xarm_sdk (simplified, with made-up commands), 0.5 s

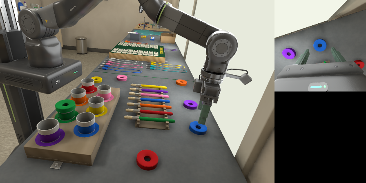R 778 -108 70, 0 0 -100, 0 -100 0, 78. Camera 693 -635 382, -23 86 -46, 95 30 7
arm.set_servo_cartesian([778.2, -108.2, 70.1, -179.8, -0.2, -0.1])
arm.set_gripper_position(599)

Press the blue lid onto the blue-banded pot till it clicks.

arm.set_servo_cartesian([778.7, -107.2, 34.5, -179.8, -0.2, -0.1])
